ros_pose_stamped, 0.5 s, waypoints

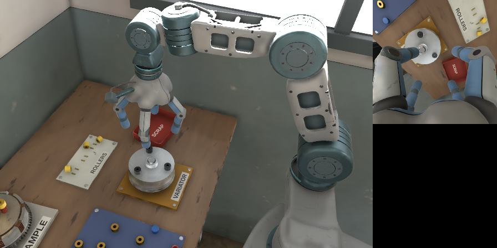R 501 -54 162, 0 0 -100, 43 -90 0, 101, tips 0 -59 158, 62 0 158, 0 62 158, -62 0 158. Camera 130 449 764, 34 -64 -69, -86 -52 5
pose: {position: {x: 0.5014, y: -0.0538, z: 0.1625}, orientation: {x: 0.975, y: 0.221, z: -0.001, w: 0.002}}
gripper: {position: 0.1013}
thumb: {thumb_x: 0.0000, thumb_y: -0.0585, thumb_z: 0.1577}
index: {index_x: 0.0618, index_y: 0.0000, index_z: 0.1578}
middle: {middle_x: 0.0000, middle_y: 0.0618, middle_z: 0.1578}
ring: {ring_x: -0.0616, ring_y: 0.0000, ring_z: 0.1578}

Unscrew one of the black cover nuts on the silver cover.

pose: {position: {x: 0.5036, y: -0.0474, z: 0.1227}, orientation: {x: 0.995, y: -0.096, z: 0.001, w: 0.000}}
gripper: {position: 0.0593}
thumb: {thumb_x: 0.0000, thumb_y: -0.0343, thumb_z: 0.1577}
index: {index_x: 0.0404, index_y: 0.0000, index_z: 0.1579}
middle: {middle_x: 0.0000, middle_y: 0.0404, middle_z: 0.1579}
ring: {ring_x: -0.0401, ring_y: 0.0000, ring_z: 0.1579}
